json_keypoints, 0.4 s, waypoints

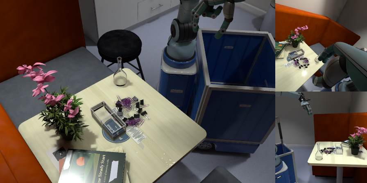R 240 481 1147, 17 16 -97, 94 -33 11, 57, tips 18 18 148, 28 92 149, 7 94 149, -12 47 79, -25 46 71. Camera 426 1239 1625, 4 -68 -73, -100 -8 2
{"arm": {"points": [219.1, 461.7, 1263.3, 203.6, 493.9, 1142.4, 275.8, 468.4, 1150.9], "thumb": [18.1, 18.3, 148.2], "index": [28.0, 92.0, 149.4], "middle": [7.4, 94.3, 149.2], "ring": [-12.0, 47.5, 78.7], "little": [-25.3, 46.3, 71.0]}}

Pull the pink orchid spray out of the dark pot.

{"arm": {"points": [311.0, 495.8, 1240.9, 322.8, 540.4, 1125.7, 375.3, 507.1, 1135.4], "thumb": [18.1, 24.4, 147.7], "index": [28.0, 88.5, 148.9], "middle": [7.4, 89.3, 148.7], "ring": [-12.0, 48.0, 77.2], "little": [-25.2, 46.8, 69.9]}}
